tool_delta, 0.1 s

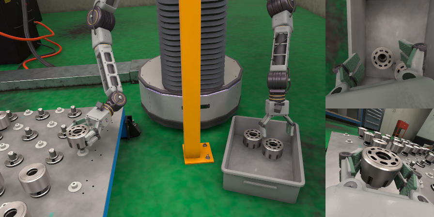R -366 630 840, -52 15 -84, -85 -1 53, 87. L 441 753 947, 0 94 -34, -100 1 2, 98. Camera 901, -4 53 85, 100 7 0

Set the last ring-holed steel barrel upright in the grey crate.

R542477498508502499490 L529508456497500506500
